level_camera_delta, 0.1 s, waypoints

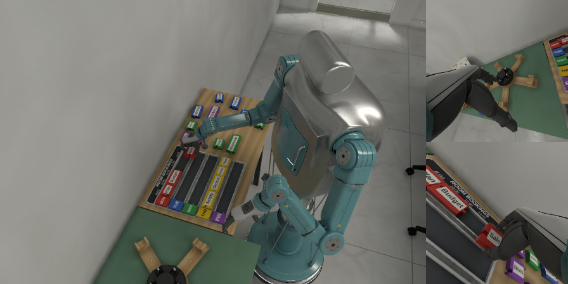R -136 1385 1168, 0 100 0, -96 0 29, 29, tips 15 16 124, 16 75 125, 7 45 64. L 81 1127 616, 0 100 0, 96 0 29, 96, tips 15 12 123, 21 -106 124, 4 -106 125. Base. Camera 1450, -1 75 66, 100 2 0

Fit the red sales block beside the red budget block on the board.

R465506462500504501485t501515498i501485497m500500500 L500500500 B501500501
